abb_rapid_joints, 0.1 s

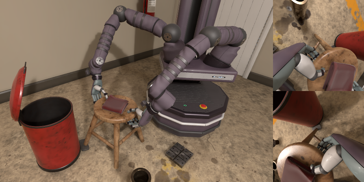R joints -58 -56 -121 108 -36 26 63, 269 -586 290, 65 64 -41, 0 -54 -84, 51, tips 14 8 139, 21 74 140, 4 74 140, -12 75 136, -28 77 121. L joints -47 91 -1 59 39 32 52, 392 -420 297, -60 -72 -35, -50 -1 87, 28, tips 17 -25 139, 21 -70 140, 4 -65 141, -13 -62 135, -28 -66 121. Torso joints 100. Camera 1108 -394 908, -85 1 -53, -2 100 5
T_ROB_R: MoveAbsJ [-57.7,-56.3,-120.7,108.1,-36.2,26.3,62.6], vmax, fine, tool0;
T_ROB_R: g_MoveTo 51.0;
T_ROB_R: Set_thumb [14.3,7.9,139.1];
T_ROB_R: Set_index [21.3,73.9,140.5];
T_ROB_R: Set_middle [4.0,73.9,140.4];
T_ROB_R: Set_ring [-12.3,74.5,135.9];
T_ROB_R: Set_little [-27.8,77.5,120.6];
T_ROB_L: MoveAbsJ [-47.0,90.6,-1.1,59.4,38.9,31.7,51.7], vmax, fine, tool0;
T_ROB_L: g_MoveTo 27.7;
T_ROB_L: Set_thumb [17.1,-24.8,139.0];
T_ROB_L: Set_index [21.2,-70.1,140.3];
T_ROB_L: Set_middle [4.4,-64.8,140.5];
T_ROB_L: Set_ring [-12.7,-61.9,134.9];
T_ROB_L: Set_little [-27.5,-65.9,120.9];
Set_torso [100.4];

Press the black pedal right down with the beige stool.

T_ROB_R: MoveAbsJ [-56.3,-57.6,-119.2,105.3,-36.0,29.7,60.7], vmax, fine, tool0;
T_ROB_R: g_MoveTo 63.0;
T_ROB_R: Set_thumb [15.0,2.9,139.1];
T_ROB_R: Set_index [20.6,80.9,140.4];
T_ROB_R: Set_middle [4.5,81.0,140.3];
T_ROB_R: Set_ring [-12.3,80.8,135.8];
T_ROB_R: Set_little [-27.8,83.7,120.5];
T_ROB_L: MoveAbsJ [-47.5,90.6,-1.7,60.0,38.7,31.3,52.0], vmax, fine, tool0;
T_ROB_L: g_MoveTo 12.8;
T_ROB_L: Set_thumb [11.2,-52.0,130.8];
T_ROB_L: Set_index [19.9,-51.6,134.1];
T_ROB_L: Set_middle [4.6,-52.6,135.1];
T_ROB_L: Set_ring [-11.5,-57.8,133.1];
T_ROB_L: Set_little [-27.5,-66.2,120.8];
